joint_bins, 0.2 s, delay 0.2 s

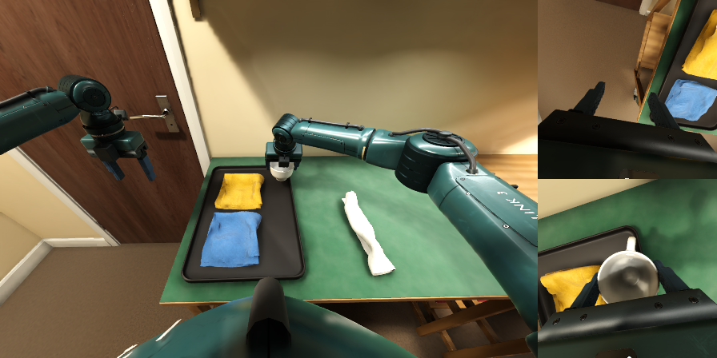R joints 86 11 -96 62 70 -68 -122, 644 -47 895, 41 0 -91, -1 -100 -1, 87. L joints 89 60 -81 89 89 -99 -151, 491 360 984, 0 2 -100, -2 -100 -2, 75. Torso joints 375. Base. Head 0 42. Camera 113 0 1310, 74 0 -67, 0 -100 0

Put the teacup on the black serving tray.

126 122 129 115 129 131 122 189 128 128 128 128 128 128 128 175 128 128 128 128 128 128
